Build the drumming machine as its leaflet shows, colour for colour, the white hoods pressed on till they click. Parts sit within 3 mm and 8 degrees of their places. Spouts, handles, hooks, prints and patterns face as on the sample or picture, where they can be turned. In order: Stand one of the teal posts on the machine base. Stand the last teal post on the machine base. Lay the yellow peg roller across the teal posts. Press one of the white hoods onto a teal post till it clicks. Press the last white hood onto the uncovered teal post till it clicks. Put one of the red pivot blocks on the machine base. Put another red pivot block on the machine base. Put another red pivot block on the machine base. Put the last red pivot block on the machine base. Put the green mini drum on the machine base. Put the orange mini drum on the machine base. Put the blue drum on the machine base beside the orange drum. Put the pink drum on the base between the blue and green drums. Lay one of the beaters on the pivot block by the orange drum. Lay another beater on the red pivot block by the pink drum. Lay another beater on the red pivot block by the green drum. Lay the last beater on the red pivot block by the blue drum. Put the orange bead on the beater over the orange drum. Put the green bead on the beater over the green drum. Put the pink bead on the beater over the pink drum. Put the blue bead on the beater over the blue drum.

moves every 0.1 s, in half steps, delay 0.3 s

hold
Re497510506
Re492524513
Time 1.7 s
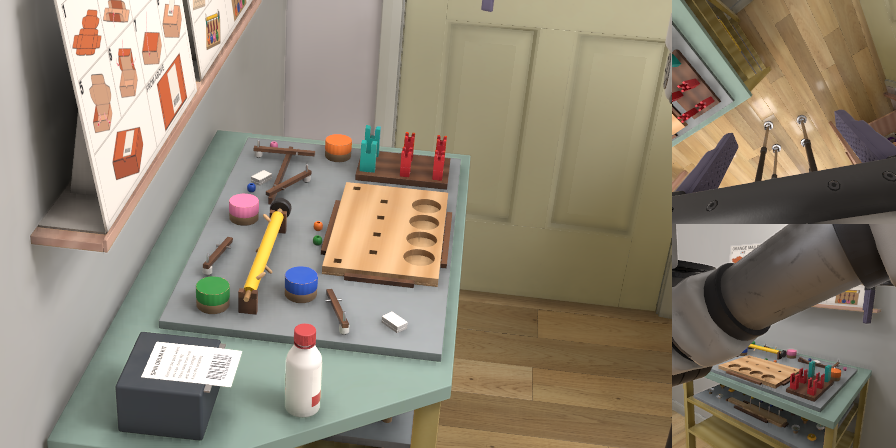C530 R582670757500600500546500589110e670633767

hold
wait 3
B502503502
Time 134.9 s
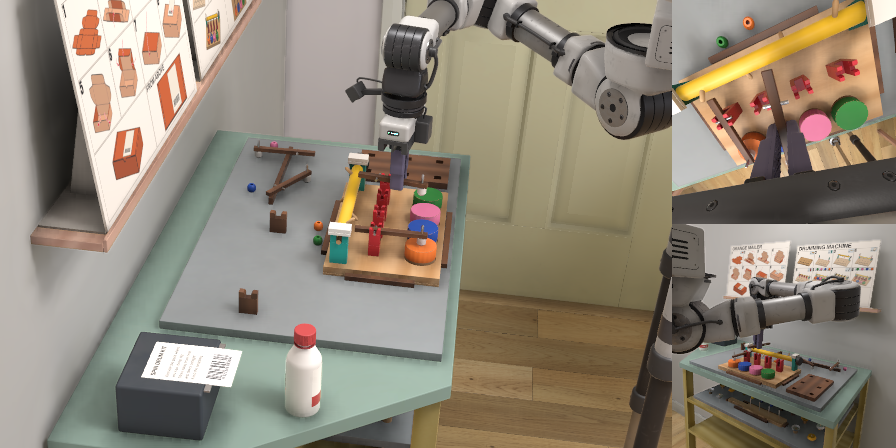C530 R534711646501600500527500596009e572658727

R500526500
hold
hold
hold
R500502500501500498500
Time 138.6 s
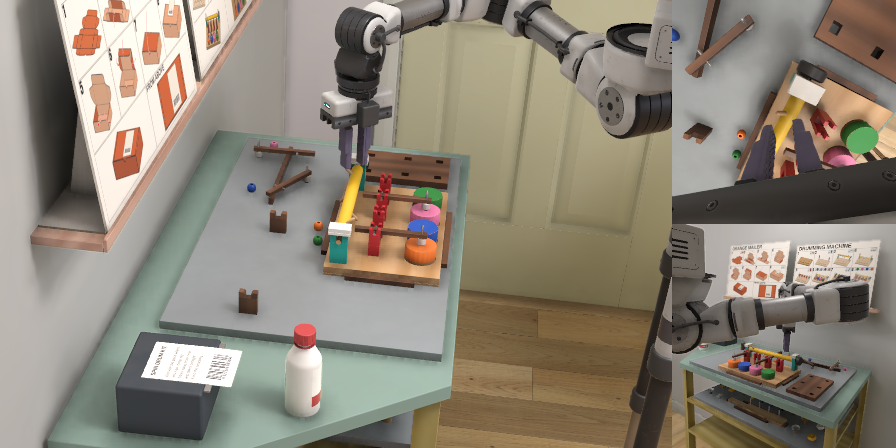C530 R515714668500600499588500548021e580658732

R468504521500540500500
R468504521502540501500
R469504524502538501500
R469506524500538500500
R467508523500538500500
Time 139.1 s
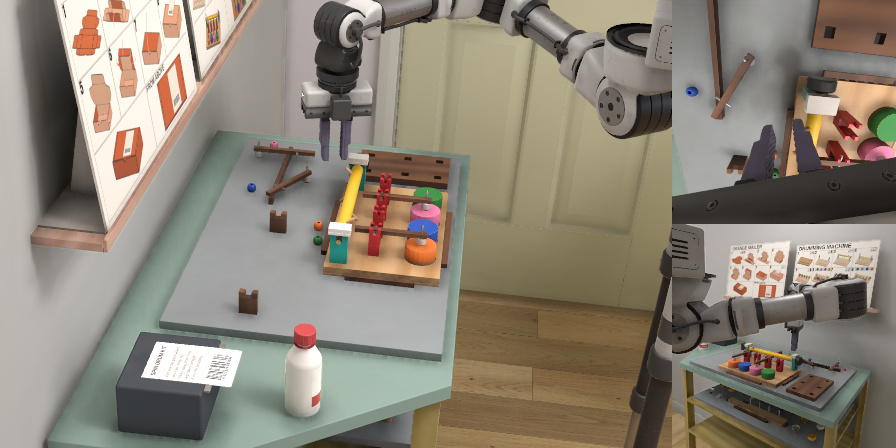C530 R507714673501600499599500515021e578657731

R468510521500540500500
R470512522500540500500
R472514522499538502500
R472518520499538502500
R473522518502538501500
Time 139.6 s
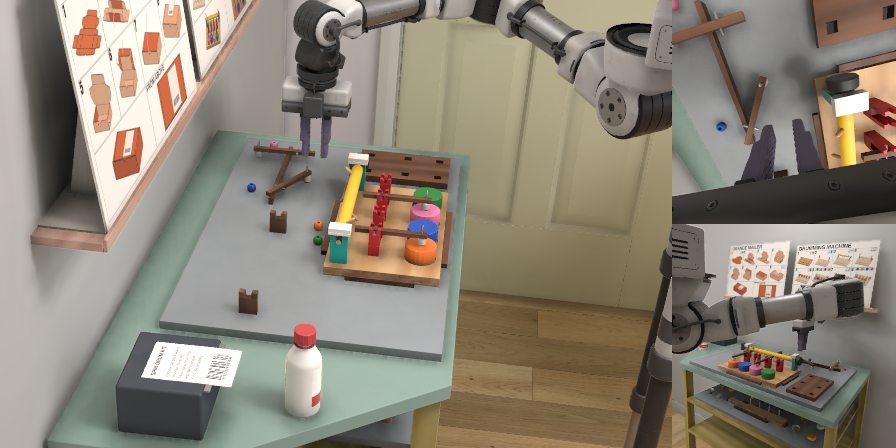C530 R499716679501600499598499481021e575656729

R479528514501538498500
R482532511500538500500
R489534507500532500500
R495528503502522501500
R500518500
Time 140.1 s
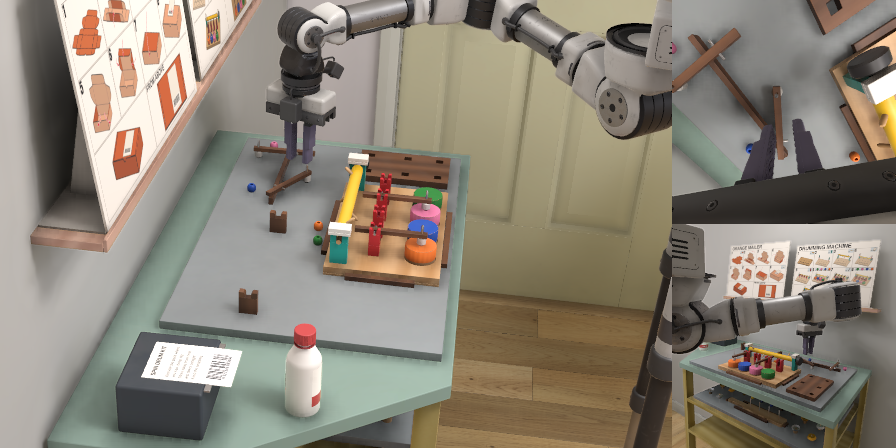C530 R492721683501600499587499450021e572658727

R500508500499504502500
hold
R500498500
hold
hold
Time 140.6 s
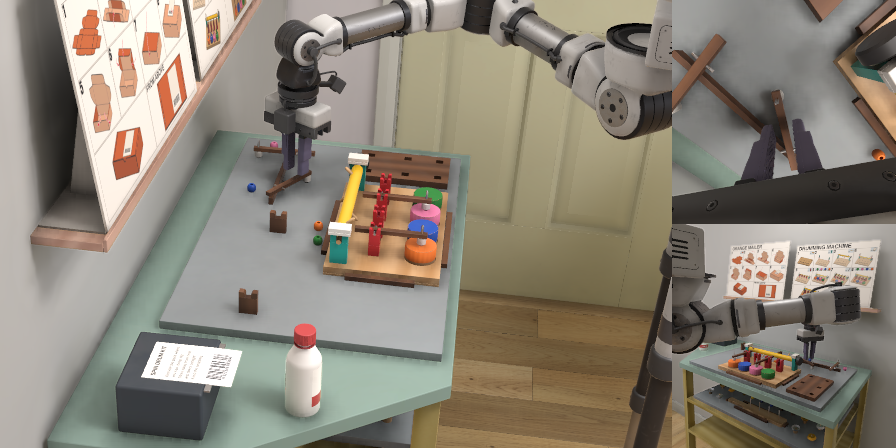C530 R491726684500600500579500438021e571661727

R504512501514498490500e477502482
R505524504523496482500e457498465
R502536501520498483500e462504469
R501540503
R502530501503500499500
R500516500
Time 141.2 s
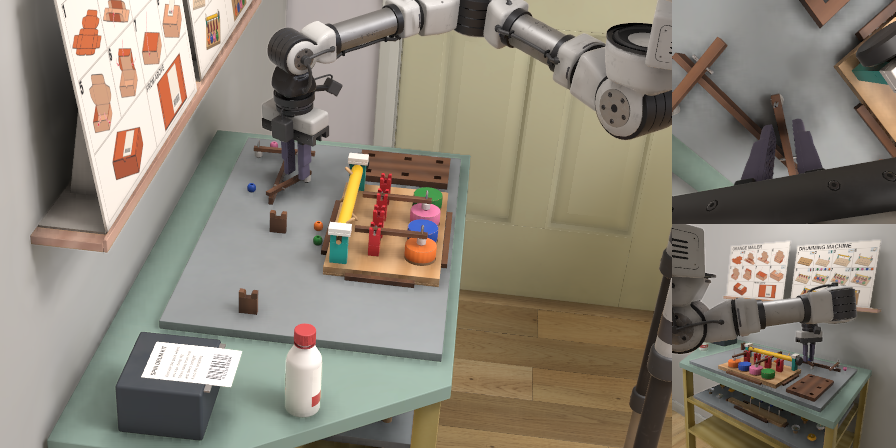C530 R492729684507599509580500440021e568661724

R498504499
hold
hold
R500500500500500500494
hold
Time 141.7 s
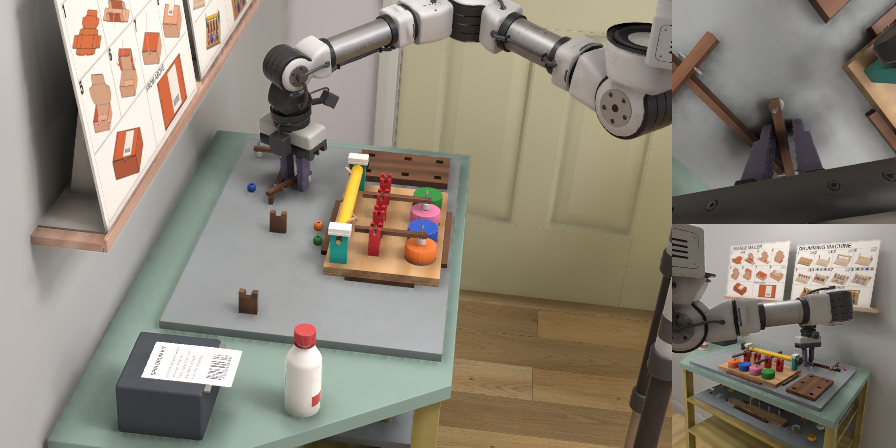C530 R492734684508599511580500440021e565663722

hold
R500500500500500500495
hold
R500500500500500500497
hold
R500500500500500500497
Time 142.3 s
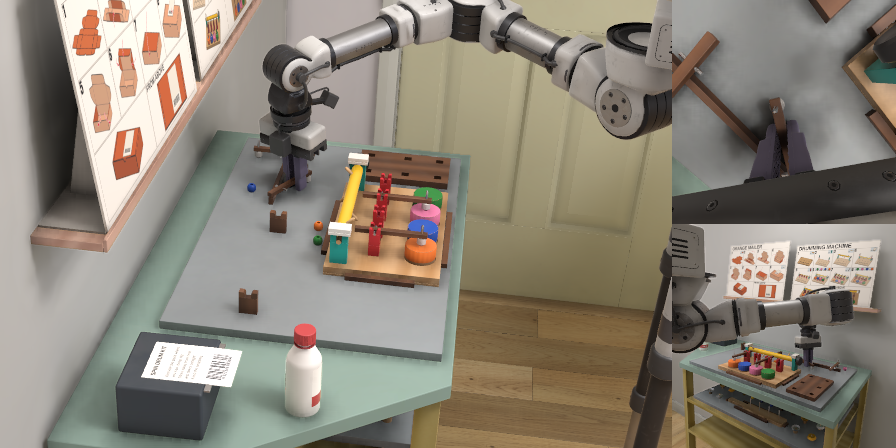C530 R492734684508599511580500440010e565663722

R500488500
R500468500
R503442499499506502500
R505420497497518501500
R512410496497528501500
R522412490497536503500
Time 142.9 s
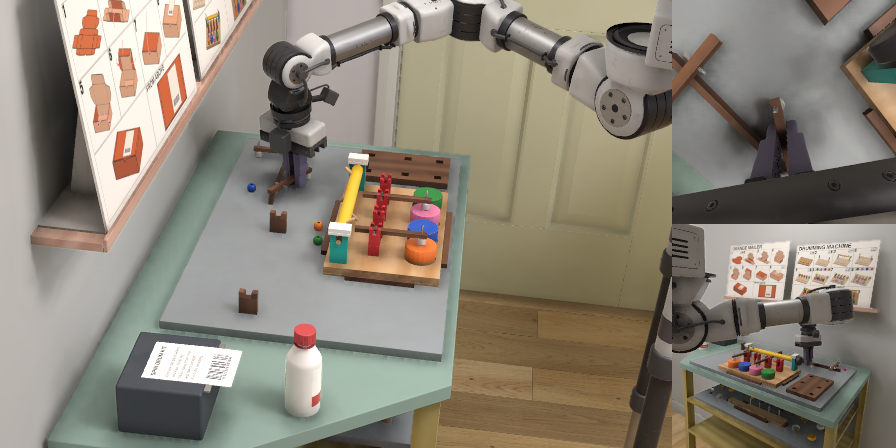C530 R492732684508599511580500440009e566661722

R539422483497538503500
R556436478497540503500
R569454474497540503500
R579472471499540504500
R583488471499538504500
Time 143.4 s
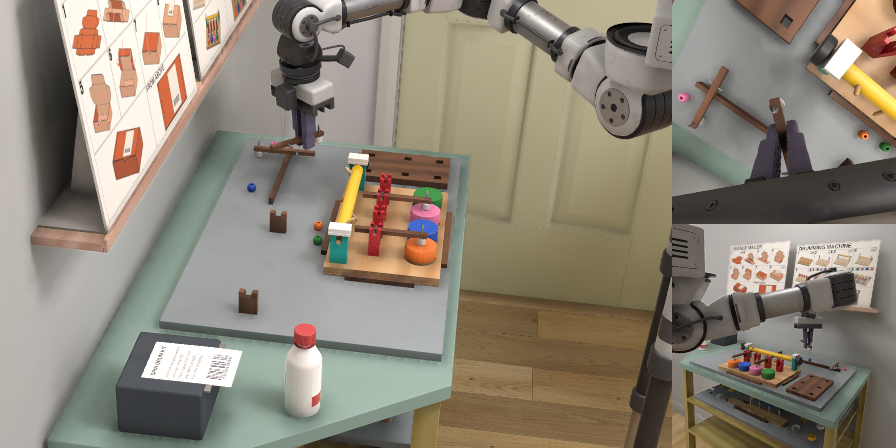C530 R496711683508599507563501423009e571651724

R584500469499538504500
R584508469496540505500e552500528
R584514469498540506500e546522532
R584518469499540504500e543520529
R583520471499540504500
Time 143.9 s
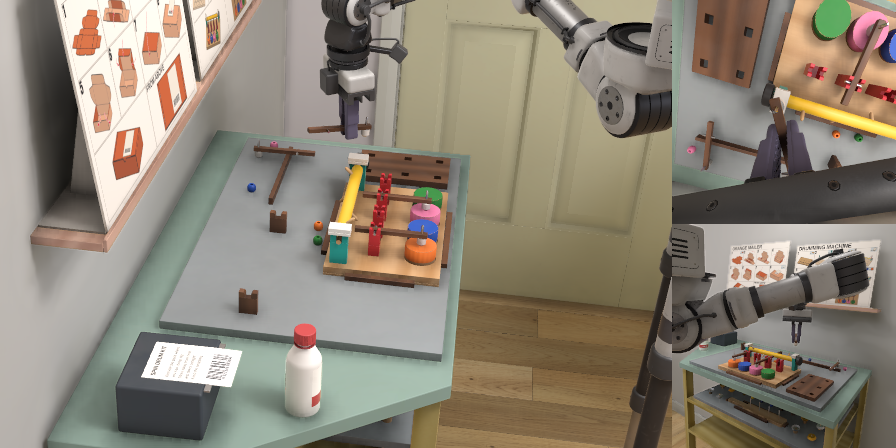C530 R516705676506600503534501406009e584643730

R574530474499540504500
R555544480501538504500
R532552487501528503500
R512548496499514502500
R503534499
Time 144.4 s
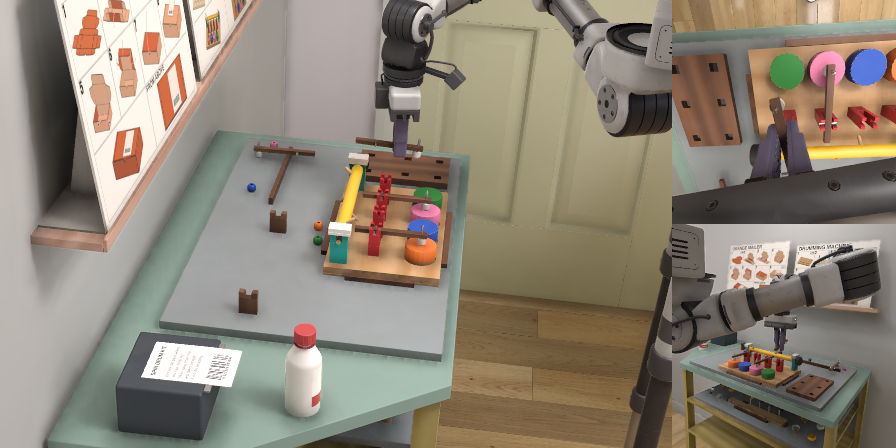C530 R537709668502600501500501400009e595645736

hold
R500504500
hold
hold
R502502501498500487500
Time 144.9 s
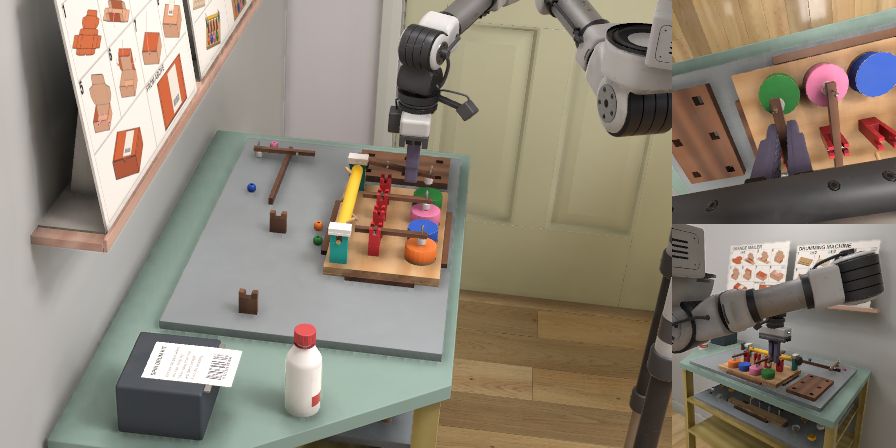C530 R541719667500600500487500401009e596646737

R503502499496500473500
R501502498494498466500
R501500498494498468500
R502500501494498479500
hold
R502500501501500498500
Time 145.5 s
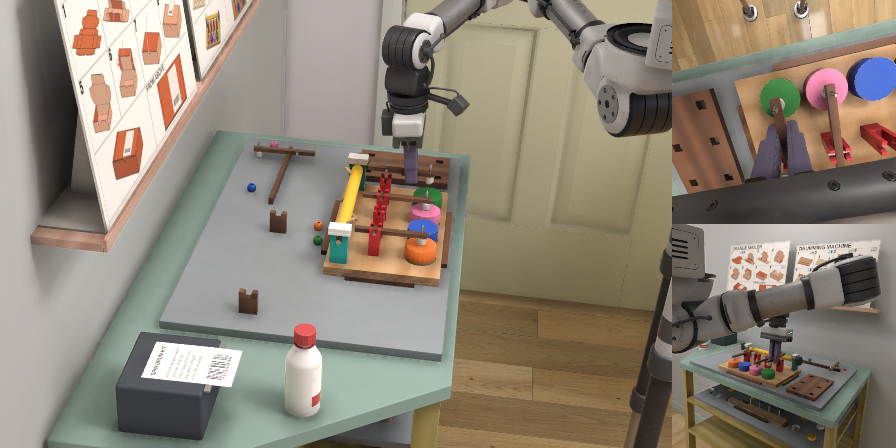C530 R541719666514599498487500401009e591648736

R500500500
hold
R500502500
R500506500
R500512500
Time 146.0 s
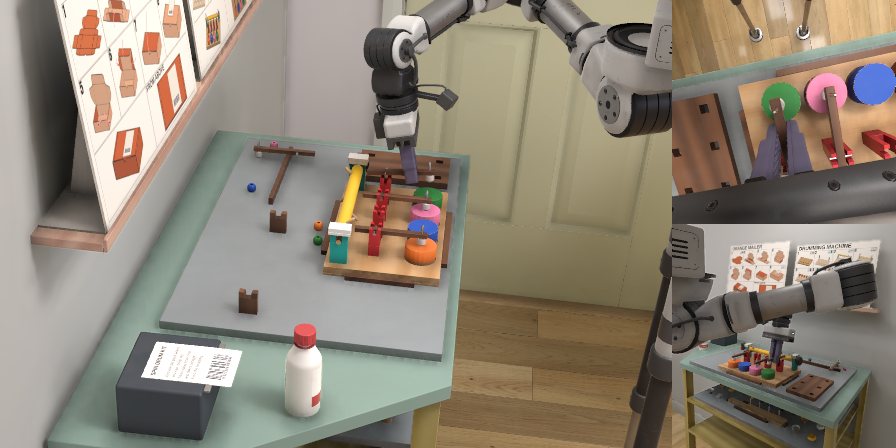C530 R541719666524597497488499401009e588649735

R499516502
R499516502
R500516500
R500514500
hold
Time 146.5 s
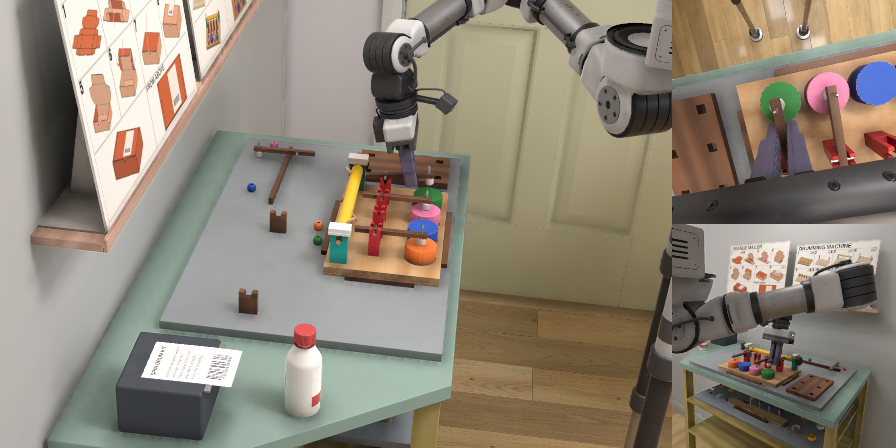C530 R541721667524597497488500401009e588650735

hold
R500502500501500498515
R500500500
hold
R500498500
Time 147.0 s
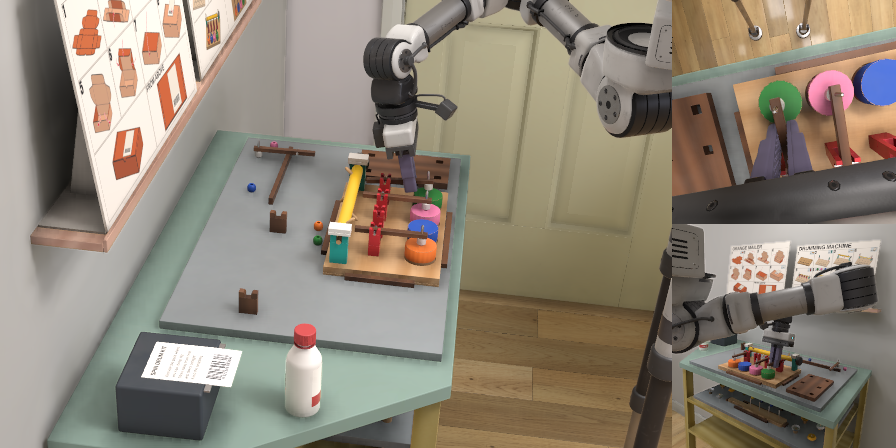C530 R541723667523597497488499401009e588651735

R500482500
R497462501
R485448514503500503500
R465448529504500508500
R441462546506500513500
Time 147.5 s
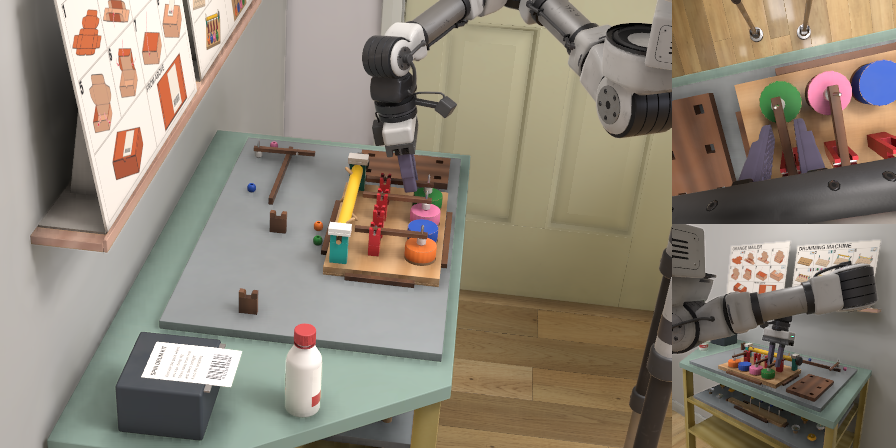C530 R541721667524597497488500401024e588651735

R421478560510500516500
R412494570513500519500
R409502573516500522500
R408506575517500525500e489506496
R406508574517500525500
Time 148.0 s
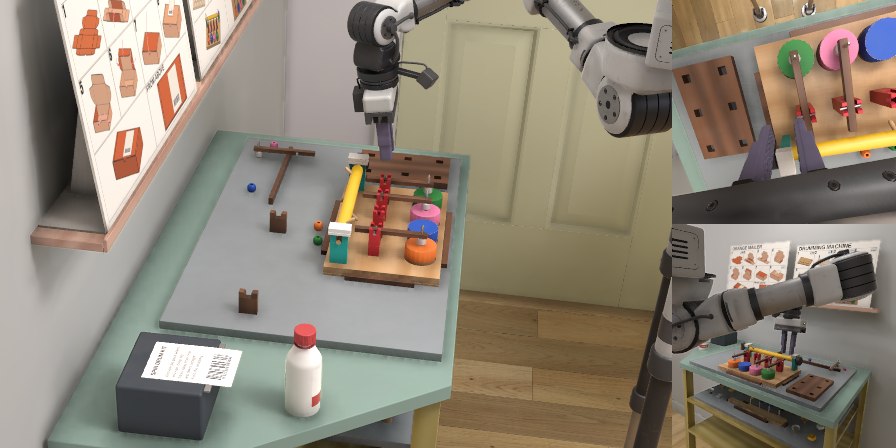C530 R528712677515599502488504401024e589645734

R407510572517500525500
R407512572517500527500
R409514571517500527500
R412520570515500524500
R417530565513500519500
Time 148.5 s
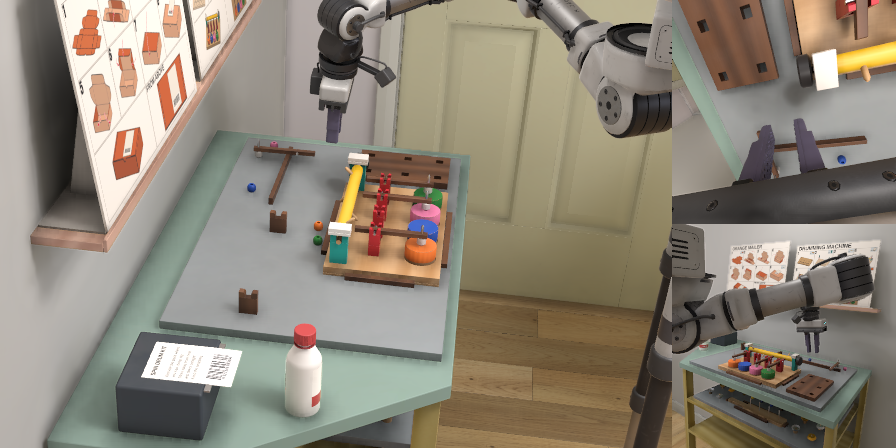C530 R505713695495599516486515402024e586646732

R428540558511500516500
R451542539
R475538517504498508500
R491522503
R498510499501500503500
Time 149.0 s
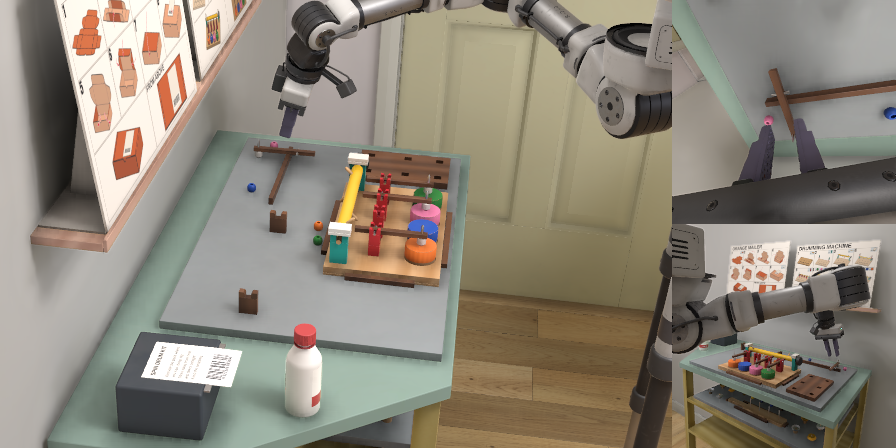C530 R485720711479594526483523404024e580651731

hold
hold
hold
R500500500498484499494
R499500497499470497500
